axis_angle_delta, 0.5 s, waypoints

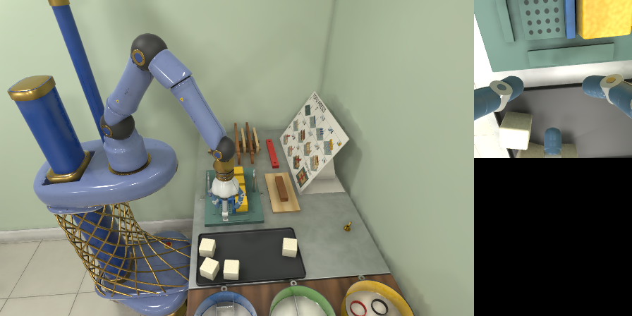R 421 -218 98, 0 -2 -100, 81 -59 1, 61, tips 0 -38 146, 33 19 147, -33 19 147. Base. Camera 420 -879 817, 5 80 -60, 100 -8 -2

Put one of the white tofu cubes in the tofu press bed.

position: -7.3 -9.5 -1.2; rotation: 0.18 -0.05 -0.98 7.7; gripper: 6.1; thumb: 0.0 0.0 0.1; index: 0.0 0.0 0.0; middle: 0.0 0.1 0.0
base: 0.0 0.0 0.0
